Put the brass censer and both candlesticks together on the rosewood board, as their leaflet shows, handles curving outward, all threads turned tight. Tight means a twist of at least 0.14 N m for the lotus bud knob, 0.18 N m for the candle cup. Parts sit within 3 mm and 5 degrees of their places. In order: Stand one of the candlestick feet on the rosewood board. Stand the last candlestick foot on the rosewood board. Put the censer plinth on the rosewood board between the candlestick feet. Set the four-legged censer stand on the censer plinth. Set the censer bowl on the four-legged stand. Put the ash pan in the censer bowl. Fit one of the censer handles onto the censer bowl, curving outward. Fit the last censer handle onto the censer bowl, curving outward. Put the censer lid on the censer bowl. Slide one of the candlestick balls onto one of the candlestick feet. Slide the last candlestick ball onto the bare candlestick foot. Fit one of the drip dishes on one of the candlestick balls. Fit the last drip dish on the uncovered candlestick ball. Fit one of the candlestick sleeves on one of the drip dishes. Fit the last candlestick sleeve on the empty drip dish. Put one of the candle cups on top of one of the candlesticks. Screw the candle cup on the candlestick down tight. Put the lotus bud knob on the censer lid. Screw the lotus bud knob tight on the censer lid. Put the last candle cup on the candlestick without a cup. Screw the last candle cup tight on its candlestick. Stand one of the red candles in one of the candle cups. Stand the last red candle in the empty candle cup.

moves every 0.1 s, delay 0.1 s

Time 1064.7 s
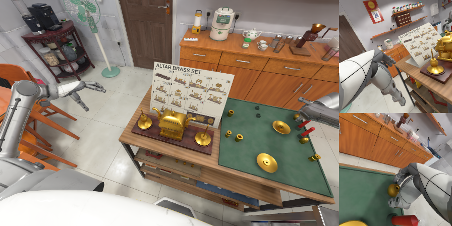C550 R692653369501600502574498567053t513516634i525586636m507585635r489544571e638567276 L409617370544589512445537426104t509510633i525388635m506387635r489387631e372610263

hold
hold
hold
R500499498t501504500i500496500m500496500
Rt501506500i500495500m500495500
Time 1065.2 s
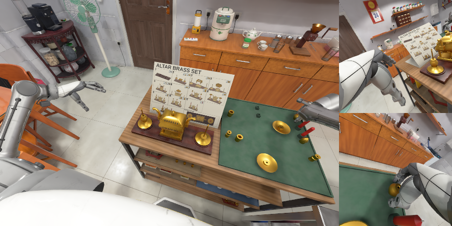C550 R692654369501600502574498567053t513516634i525586636m507585635r489544571e637568276 L409617370544589512445537426104t509510633i525388635m506387635r489387631e372610264

Ri500495500m500495500
Rt501504500i500494500m500495500
Rt501503500i500494500m500495500
Rt501503500i500494500m500495500
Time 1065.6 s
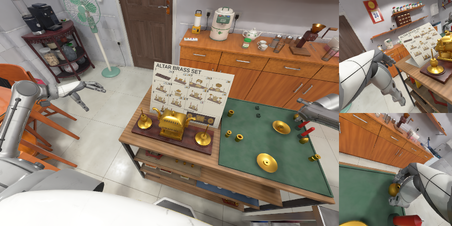C550 R692654369501600502574498567042t514522634i525580636m507579635r489544571e637568276 L409617370544589512445537426104t509510633i525388635m506387635r489387631e372610263

Rt501503500i500494500m500495500
Rt501503500i500494500m500495500
Rt501504500i500499500m500495500
Rt500502499i500498499m500499499
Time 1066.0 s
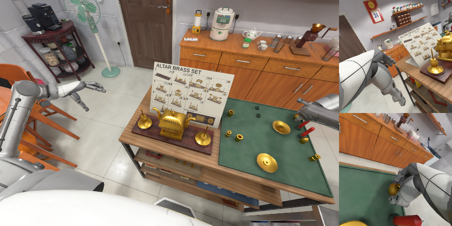C550 R692654369501600502574498567033t514525634i526573636m507574636r489544571e637568276 L409617370544589512445537426104t509510633i525388635m506387635r489387631e372610263

Rt501508498i500495498m500497498r500500498
Rt501513497i499492498m500495498r500500497
R499498499t501513497
R499496498t501513498m500495499r500500497
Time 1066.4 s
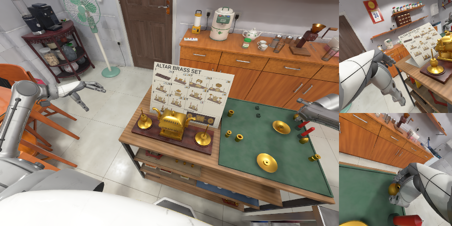C550 R692654369501600502574498567030t515526633i526572635m507572635r489544569e637568276 L409617370544589512445537426104t509510633i525388635m506387635r489387631e372610263

R499493498t501513497i499492498r500500497
R500489498t501513497i499491498m500494498r500500497
R499485499t501513497r500501497
R499482499t501514497r500501497e503486500
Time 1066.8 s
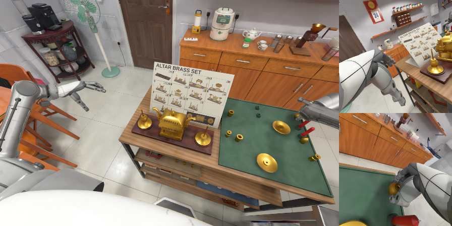C550 R692651369501600502574498567029t515527634i526572635m507572635r489544565e639566275 L409617370544589512445537426104t509510633i525388635m506387635r489387631e372610263

R500481498t501514497r500501497
R499484498t501514497r500501497
R499489498t501514497
Rt501514497r500501498
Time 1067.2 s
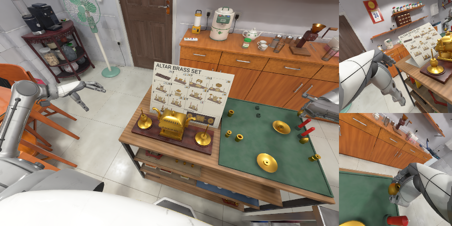C550 R692645369501600502574498567029t515527634i526572636m507572635r489545562e641561274 L409617370544589512445537426104t509510633i525388635m506387635r489387631e372610263

R499497499t501514497r500501499
Rt501514497
Rt501514497
Rt501514497
Rt501514497
Rt501514497
Rt501514497
R494497497500499500500t501514497
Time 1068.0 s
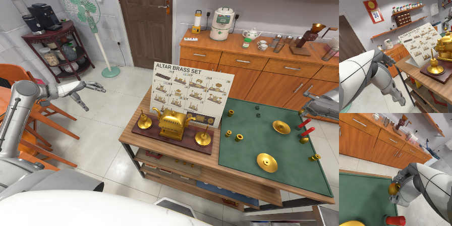C550 R692644369501600502574498567029t515527634i526572636m507572635r489547560e641560274 L409617370544589512445537426104t509510633i525388635m506387635r489387631e372610263

R483495494500497500500t501514497
R470491491500495500500t501514497
R457488488500493501500t501514497
R449487486500491501500t501514497e513481480
